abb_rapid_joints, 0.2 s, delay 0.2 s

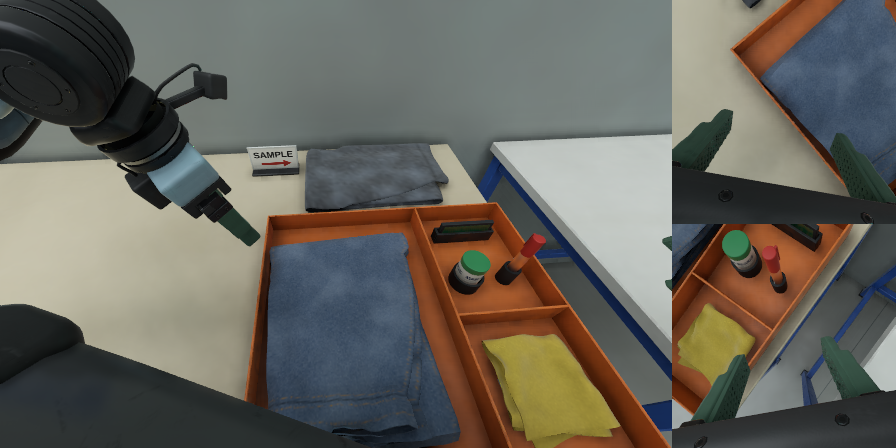R joints 113 72 -67 106 107 -85 -33, 492 -339 183, 16 39 -91, 93 -37 0, 70. L joints 149 65 -99 135 101 -80 39, 400 231 200, 25 -16 -96, -52 -85 0, 95. Torso joints 376. Base. Head 16 48. Camera 201 22 456, 64 18 -74, 28 -96 0
T_ROB_R: MoveAbsJ [112.7,72.2,-67.3,106.2,106.5,-85.3,-33.2], vmax, fine, tool0;
T_ROB_R: g_MoveTo 69.9;
T_ROB_L: MoveAbsJ [149.3,64.8,-99.3,135.2,101.0,-80.3,39.0], vmax, fine, tool0;
T_ROB_L: g_MoveTo 95.4;
Set_torso [376.1];
Set_base [0.0,0.0,0.0];
Set_head [16.1,48.1];

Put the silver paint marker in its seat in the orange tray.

T_ROB_R: MoveAbsJ [112.8,72.1,-67.3,106.1,106.5,-85.3,-33.1], vmax, fine, tool0;
T_ROB_L: MoveAbsJ [149.6,80.6,-97.2,133.5,104.4,-91.8,24.4], vmax, fine, tool0;
T_ROB_L: g_MoveTo 105.4;
Set_head [15.9,48.1];
